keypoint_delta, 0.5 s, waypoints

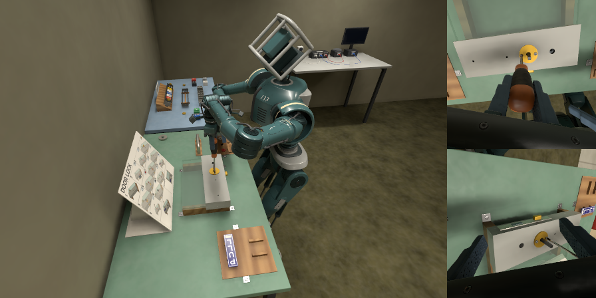R 15 710 1043, 9 84 -54, 36 -53 -77, 106. L -54 624 884, 0 100 -1, 22 1 97, 28. Base. Camera 887, -1 59 81, 100 1 0

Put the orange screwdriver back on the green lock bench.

R476486528585457440486493515 L517487501486498480511500534
